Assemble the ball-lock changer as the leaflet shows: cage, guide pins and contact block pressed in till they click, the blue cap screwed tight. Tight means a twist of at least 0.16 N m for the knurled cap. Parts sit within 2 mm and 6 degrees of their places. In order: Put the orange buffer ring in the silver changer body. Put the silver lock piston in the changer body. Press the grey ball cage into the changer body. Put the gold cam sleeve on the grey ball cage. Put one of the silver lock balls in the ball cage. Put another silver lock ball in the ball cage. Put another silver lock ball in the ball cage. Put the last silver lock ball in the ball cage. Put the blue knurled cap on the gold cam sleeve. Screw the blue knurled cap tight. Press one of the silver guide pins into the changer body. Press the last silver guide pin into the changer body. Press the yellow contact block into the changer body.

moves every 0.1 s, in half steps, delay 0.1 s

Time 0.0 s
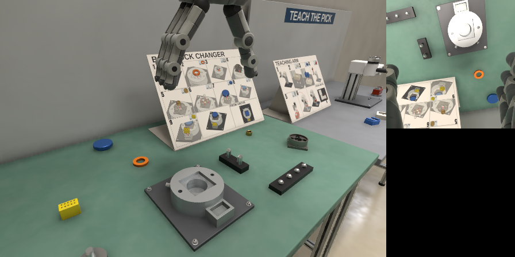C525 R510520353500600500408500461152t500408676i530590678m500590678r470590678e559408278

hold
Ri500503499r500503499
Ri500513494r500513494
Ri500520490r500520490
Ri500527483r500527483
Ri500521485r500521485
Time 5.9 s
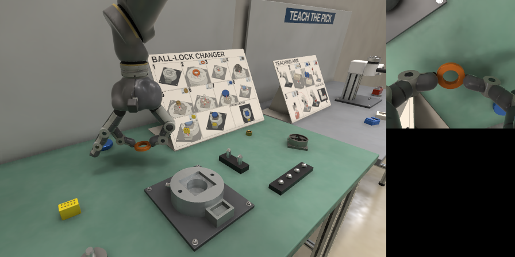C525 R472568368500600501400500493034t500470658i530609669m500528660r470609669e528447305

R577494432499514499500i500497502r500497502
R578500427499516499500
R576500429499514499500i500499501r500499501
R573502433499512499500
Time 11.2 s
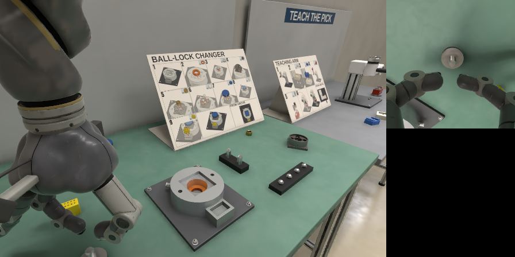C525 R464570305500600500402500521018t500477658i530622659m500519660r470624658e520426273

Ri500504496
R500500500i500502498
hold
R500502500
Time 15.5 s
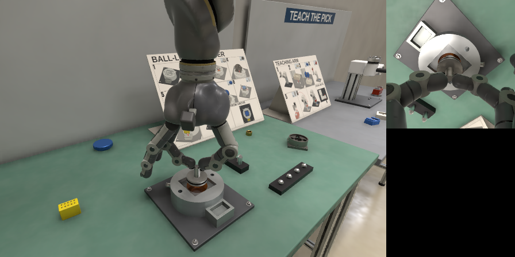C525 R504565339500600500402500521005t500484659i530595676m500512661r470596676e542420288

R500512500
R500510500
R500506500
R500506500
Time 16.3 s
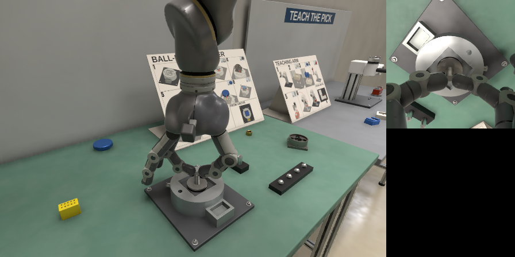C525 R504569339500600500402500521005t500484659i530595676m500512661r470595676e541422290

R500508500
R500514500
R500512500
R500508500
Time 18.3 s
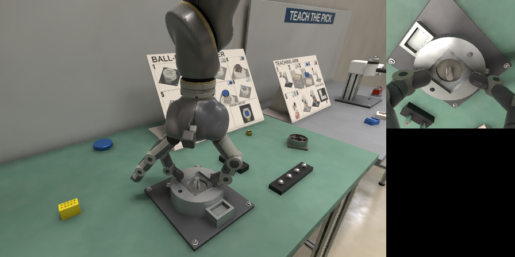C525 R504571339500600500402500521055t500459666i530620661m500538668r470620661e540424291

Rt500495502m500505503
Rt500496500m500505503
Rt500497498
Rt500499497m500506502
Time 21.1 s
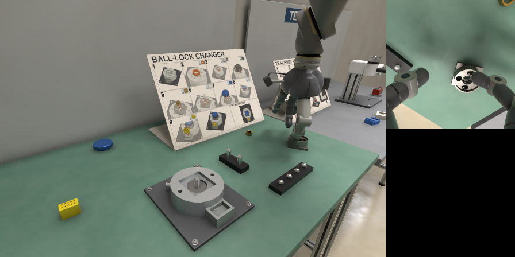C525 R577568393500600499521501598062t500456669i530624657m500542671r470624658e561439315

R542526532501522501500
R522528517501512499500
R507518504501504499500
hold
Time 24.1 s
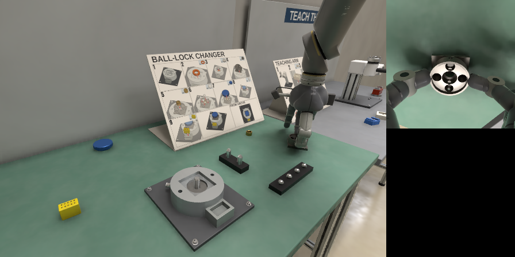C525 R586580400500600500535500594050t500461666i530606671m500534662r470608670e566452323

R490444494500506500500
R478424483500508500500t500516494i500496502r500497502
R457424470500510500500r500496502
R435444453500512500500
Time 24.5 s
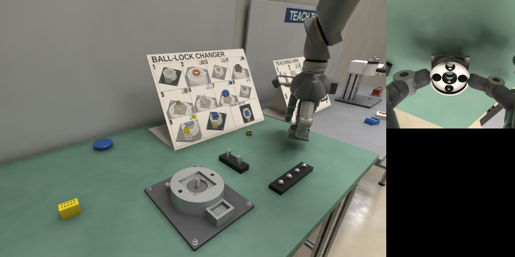C525 R583569398500600500538500592050t500461665i530598675m500534662r470606671e564444319

R419470441499514499500
R414488437499516499500i500499500r500497501
R413496436497518500500e443472455
R415498436497518500500i500498500r500496502e443476455
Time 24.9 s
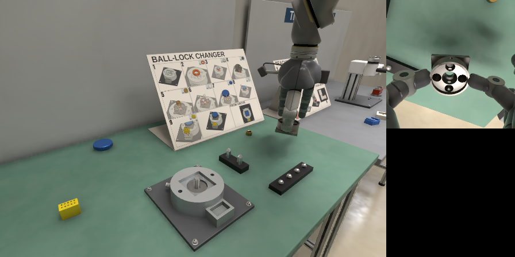C525 R567562386500600501548499588050t500461665i530596676m500534662r470602673e554433308

R414498437500516500500r500495502
R414498437500516500500
R413496436499518501500
R414498437497518500500
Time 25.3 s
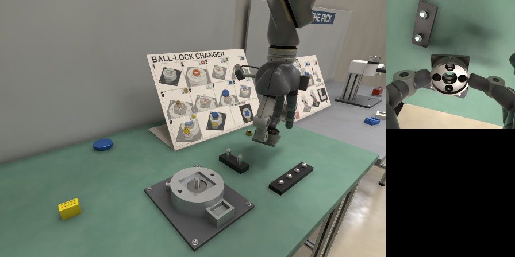C525 R548562372500600501560499580050t500461665i530594676m500534662r470596676e542427297

R416498438497516500500
R414498437499516501500
R414498437500516500500
R415498436500514500500
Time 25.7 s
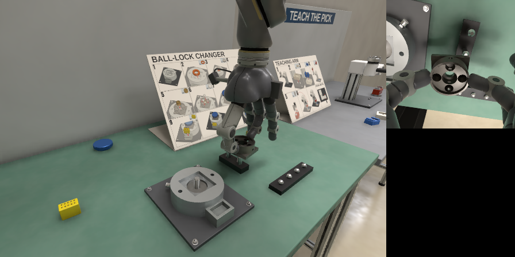C525 R529562358499600500570500571050t500461665i530594676m500534662r470595676e533424286

R416500438499512501500
R422500444497510500500
R438506453497508500500
R458512468500506500500
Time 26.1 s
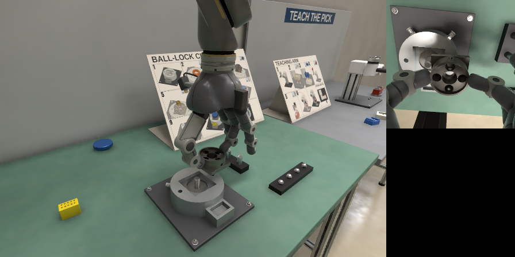C525 R510562344500600500577501564050t500461665i530594676m500534662r470595676e525423276

R478512483
hold
Rt500516493m500479492r500499500
hold
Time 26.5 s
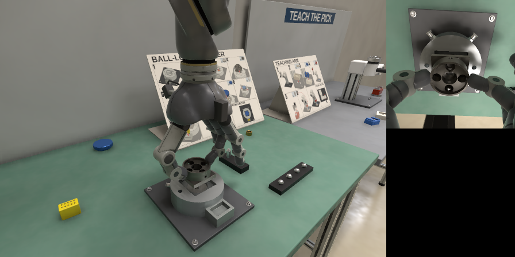C525 R504565339500600500579500562050t500461665i530594676m500534662r470595676e522424273

hold
R500502497503500500500
R501506496508500499500
R501508496510500498500
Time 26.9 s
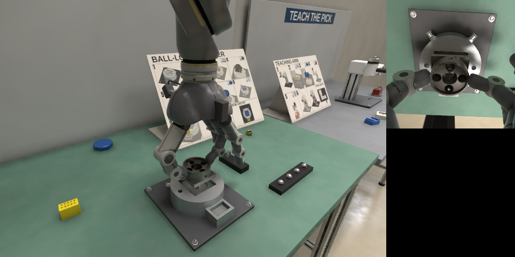C525 R504565339500600500579500562050t500461665i530594676m500534662r470594676e522424273

R501510499510500498500
R501510501
R501508501
R501506501
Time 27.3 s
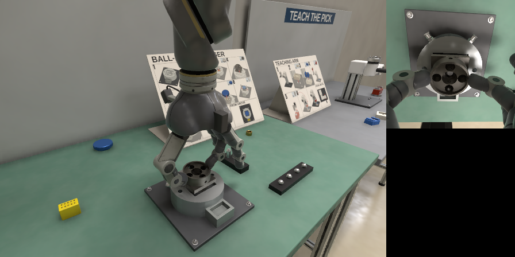C525 R504567339501600507579495562050t500461665i530594676m500534662r470594676e520425270

R500502500
R498500496
R499500492
R500500494
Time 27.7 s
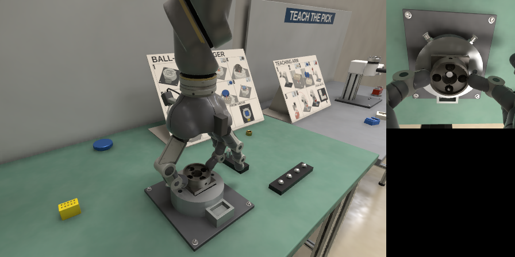C525 R504569339501600507579495562050t500461665i530594676m500534662r470594676e520425271

R500502497497502500500
R499506501492502501500
R499506504487500502500
hold
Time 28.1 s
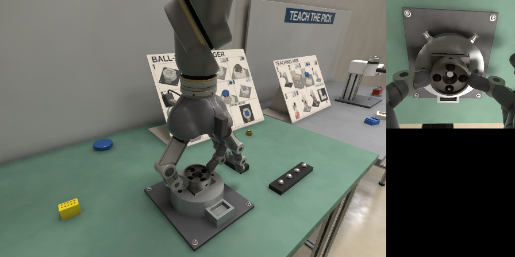C525 R505570339501600504579497561050t500461664i530594676m500535662r470594676e520426272

R500498500496500502500
hold
R500498500500500500500
R500500500t500512496m500483495
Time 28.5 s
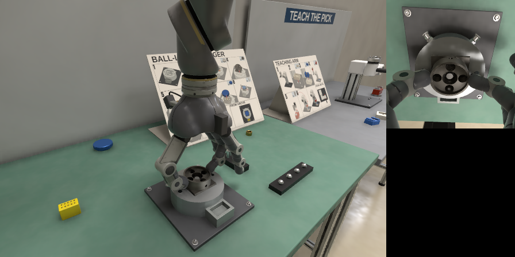C525 R505570339500600500579500561050t500461664i530594676m500535662r470594676e520427275

R500502500t500504499m500494499
R500502500t500499501m500500501
R500502500t500499502m500501503
hold
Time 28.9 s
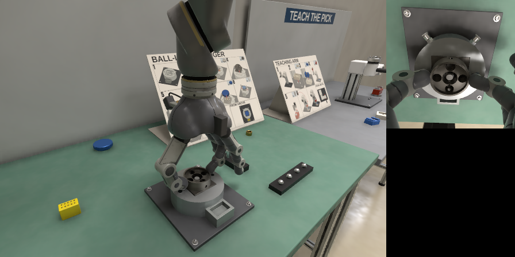C525 R504571339500600500579500561053t500460665i530594676m500536663r470594676e520427275

hold
Ri500502499m500500501r500502499
Rm500500501
R500500500
R500498500t500500501
R501496499t500499501
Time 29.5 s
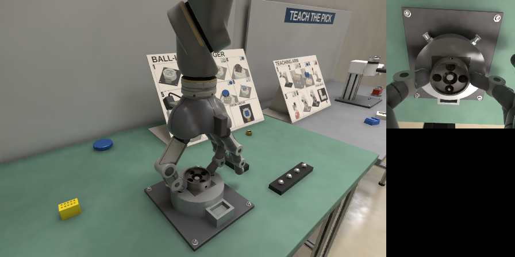C525 R504571339500600500579500561055t500459667i530596675m500538667r470595675e520427276

R503490500m500499500
R501488501
R501492501
Rt500501500
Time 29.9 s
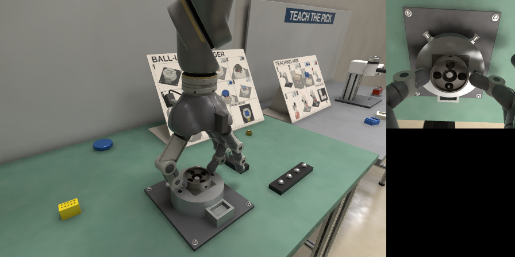C525 R505569339500600500579500561056t500458668i530596675m500537667r470596675e521426275

hold
hold
Rt500500497i500529482m500494493r500529482
R500498500m500490493
Rt500501498m500503500
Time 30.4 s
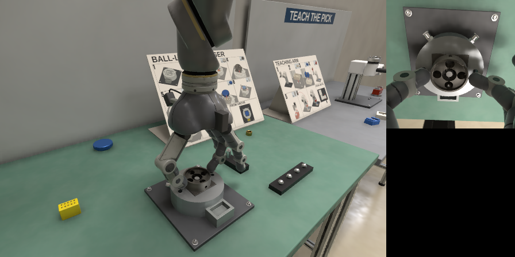C525 R505569339500600500579500561054t500458668i530603672m500535665r470603672e521426275

Rt500505498i500504496m500501503r500504496
Ri500499500m500500502
Rt500504498i500499501m500496498r500498502
R501500501i500501499r500496503
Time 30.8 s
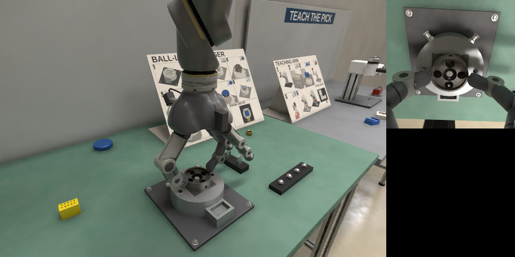C525 R505568339500600500579500561050t500460664i530619662m500534665r470622659e521426274

Rt500503498
hold
Rt500503498i500498501m500498499r500499501
R500502500i500497502
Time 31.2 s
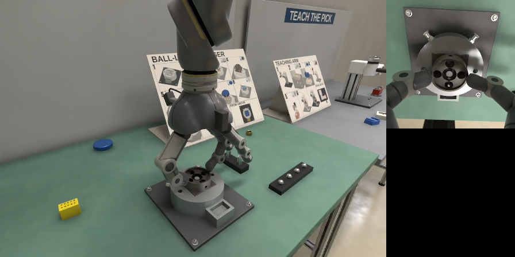C525 R505568339500600500579500561048t500462663i530620661m500533663r470618662e521426275

R500506500m500498499
R500512500t500503499m500498498
R500518500
R500522500
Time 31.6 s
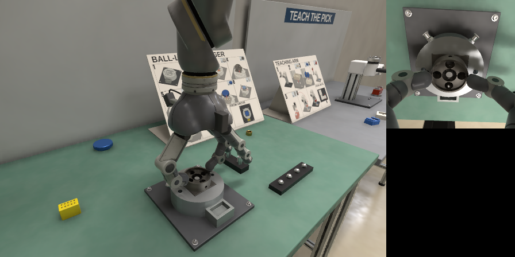C525 R505569339500600500579500561048t500462661i530617663m500533661r470617663e520427275

R501528501
R501530501
R500530500
hold
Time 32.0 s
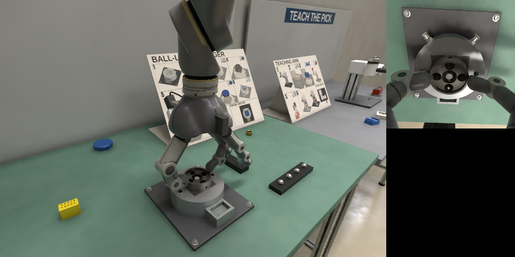C525 R505570339499600501579500561049t500461660i530617663m500533658r470617663e520427276

R500528500
R500522500
R500504500
R503484500t500505500i500499501m500493499r500499501
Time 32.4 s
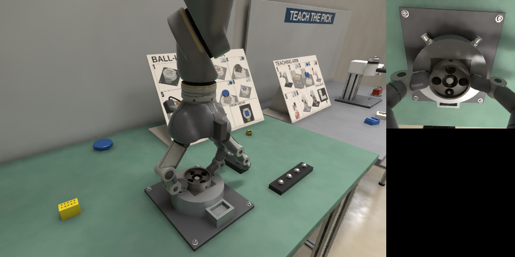C525 R504573339500600500579500561052t500460661i530617663m500536661r470617663e519429276

R503482500t500506499i500498502m500492498r500498502
R501482501t500507497i500497502m500491497r500497502
R500482500t500508497i500497502r500499500
R500488500t500509496i500497502m500491497r500501499
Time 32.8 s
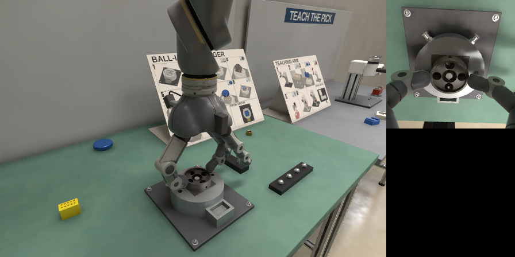C525 R505569339500600500579500561048t500461662i530615665m500532661r470615665e520427275

R500496500t500507495m500493497r500498501
Rt500506495m500495498
Rt500507496m500496498
Rt500509498i500499501m500492498r500498501
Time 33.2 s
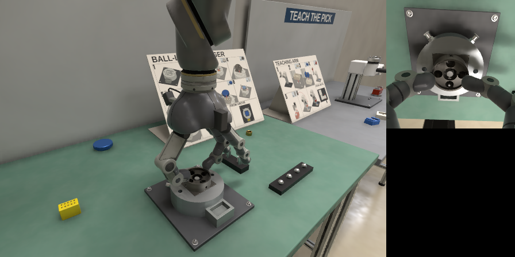C525 R505568339500600500579500561033t500468657i530613666m500524658r470613666e521426274

Rt500500502i500506496m500502503r500506496
R500500500t500501501i500511491m500500502r500512491
Rt500500502i500511491m500505503
R500502500
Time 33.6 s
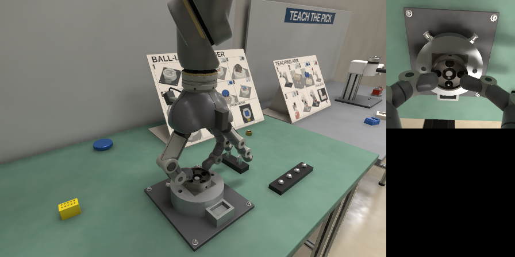C525 R505568339500600500579500561028t500471658i530620661m500523659r470621660e521426274

Rt500501500
Rr500501499
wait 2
Rt500494500m500506500
Rt500489504m500513506
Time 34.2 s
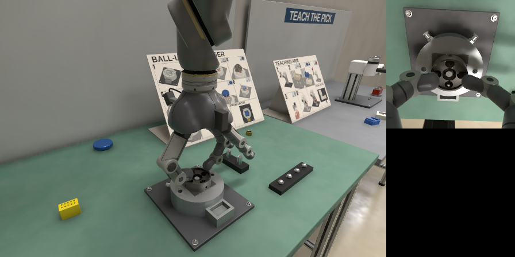C525 R505568339500600500579500561030t500472658i530625657m500526660r470624657e521426275

Rt500488506
hold
Rt500494503m500509504
Rm500504501
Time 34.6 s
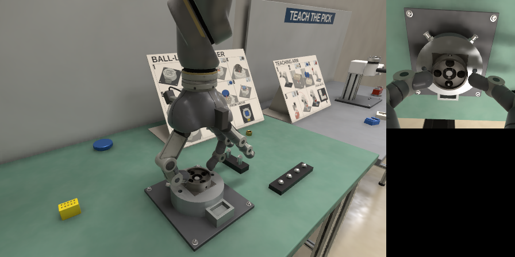C525 R505568339500600500579500561051t500463661i530625657m500537666r470624657e521426274

Rt500495502m500501500
hold
R499504499t500494501m500499500
R497498497
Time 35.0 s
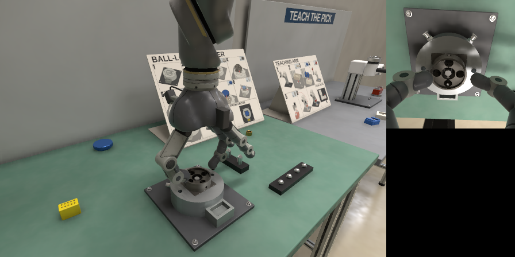C525 R505568340500600500579500561053t500463661i530625657m500539666r470624657e521426275

R497492497t500497501
R501490499t500501501
hold
hold
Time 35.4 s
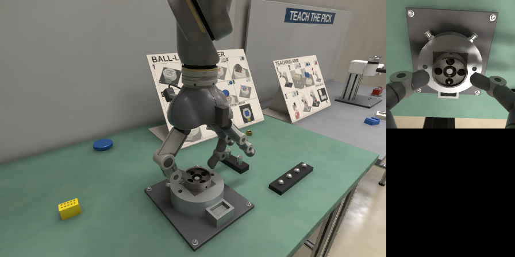C525 R505566339500600500579500561057t500458664i530625657m500539666r470624657e521425274

hold
Rt500504496m500494494
Rt500513494m500488494
Rm500489496
hold
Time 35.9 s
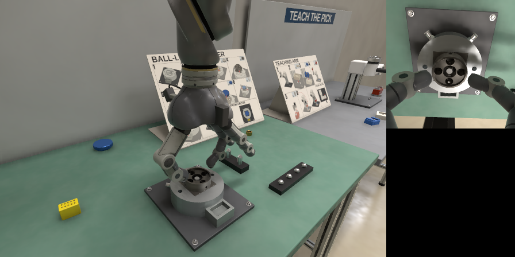C525 R505566339500600500579500561046t500463661i530625657m500533662r470624657e521425274

Rm500497499
Rt500495503m500498499
Rt500500501
Rt500502500
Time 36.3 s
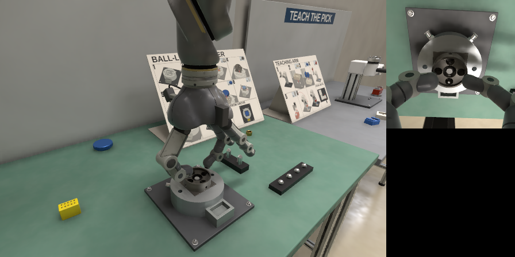C525 R505566339500600500579500561032t500470658i530625657m500526660r470624657e521425274

hold
hold
R500506500
R500512500
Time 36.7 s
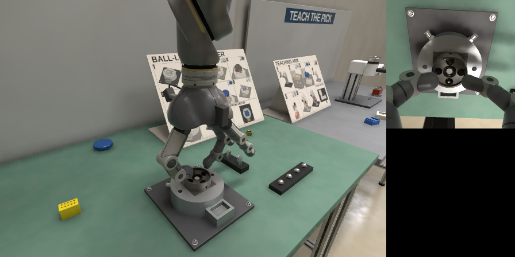C525 R505566339500600500579500561030t500472658i530625657m500525660r470624657e521425274

R500518500
R501520501
R501520501
R501526501m500501501
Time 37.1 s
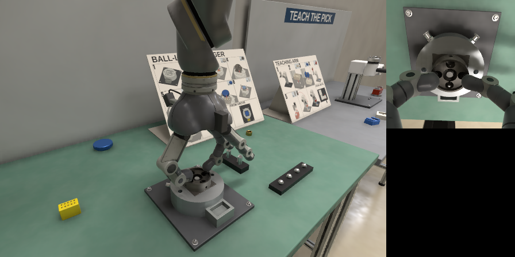C525 R505569339500600500579500561030t500472657i530625657m500525659r470624657e521427275

R500530500t500500501i500499501m500499501
R500532500t500503501i500495504m500495500r500495504
R501534501t500506500i500493506m500489498r500493506
R500530500t500510499i500493506m500484496r500492506
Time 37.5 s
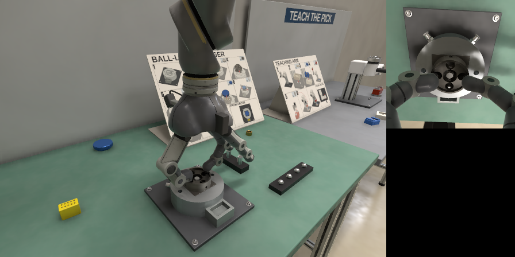C525 R505570339499600500579501561030t500472655i530623658m500525657r470623658e521427276

R501522501t500510499i500492506m500485496r500492506
R507506507t500506502i500492506m500494499r500492506
R510498506t500495507i500508493m500514507r500509493
R506494502t500491507
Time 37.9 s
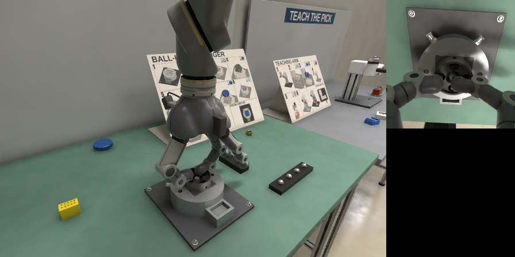C525 R504570339499600500579501562007t500479652i530614666m500510653r470613666e521427276

R501494499t500490506m500512505
R499500499t500491505m500508503
Rt500492504m500506502
hold
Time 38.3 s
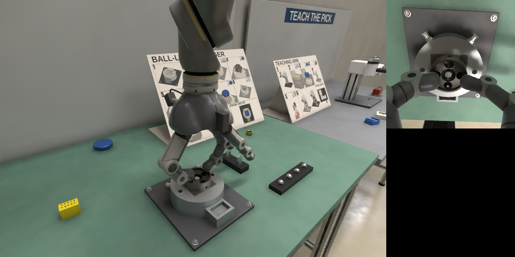C525 R505569339500600500579500561027t500474658i530624657m500524659r470624658e521426275

R497504497t500492503m500506501
R496500496t500483503m500515502
R497496497t500477508m500519507
R499492499t500479507m500518507
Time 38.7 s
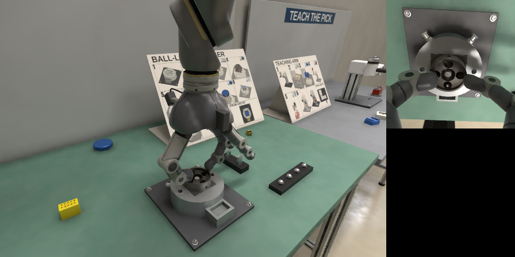C525 R505568339500600500579500561039t500468659i530624657m500531661r470624657e521426275

R499492499t500483506m500504504
R500494500t500501500m500495500
Rt500508498
Rt500511497
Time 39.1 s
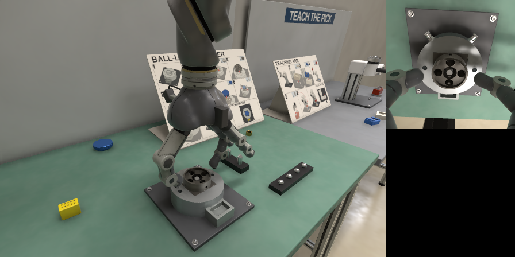C525 R504567339500600500579500561071t500448667i530624657m500543667r470624657e521425274

hold
Rt500504498m500499500
hold
R500504500
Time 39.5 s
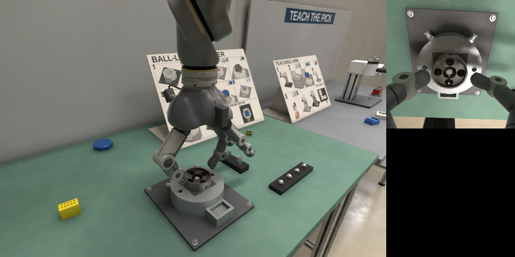C525 R505567339500600500579500561057t500459664i530624657m500539666r470624657e521425274

R500508500
R500510500
R500510500
hold
